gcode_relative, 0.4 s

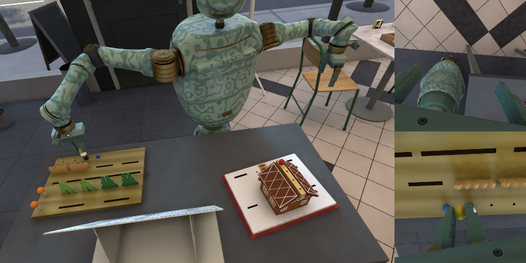R 66 -666 96, 0 -1 -100, -16 -99 1, 15. L 298 433 200, 0 0 -100, 88 -48 0, 110. Base. Camera 869 -467 763, -67 28 -69, 45 89 -7

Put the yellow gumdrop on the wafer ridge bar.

T1 G91 G1 X67.6 Y67.4 Z12.1 A0.2 B-0.1 C1.2 S12.7
